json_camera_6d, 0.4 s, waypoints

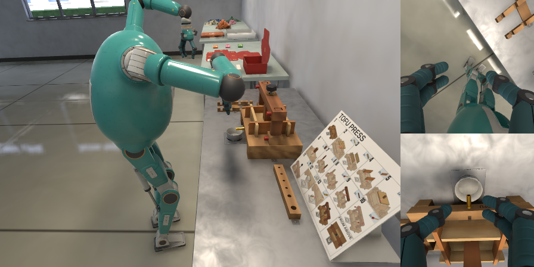R 132 -119 1197, 23 85 48, 5 -50 86, 45, tips 0 -32 145, 12 30 147, -12 30 146. L -70 -468 1488, 5 86 51, 71 33 -62, 56, tips 0 37 146, 12 -36 147, -12 -36 146. Base. Camera 1418, -5 -86 -51
{"right": {"position": [0.132, -0.119, 1.197], "rotation": [-0.972, 0.175, 0.155, 0.047, -0.502, 0.864], "gripper": 0.045, "thumb": [0.000, -0.032, 0.145], "index": [0.012, 0.030, 0.147], "middle": [-0.012, 0.030, 0.146]}, "left": {"position": [-0.070, -0.468, 1.488], "rotation": [0.700, -0.398, 0.593, 0.712, 0.327, -0.621], "gripper": 0.056, "thumb": [0.000, 0.037, 0.146], "index": [0.012, -0.036, 0.147], "middle": [-0.012, -0.036, 0.146]}, "base": [0.000, 0.000, 0.000]}

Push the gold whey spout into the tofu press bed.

{"done": true}
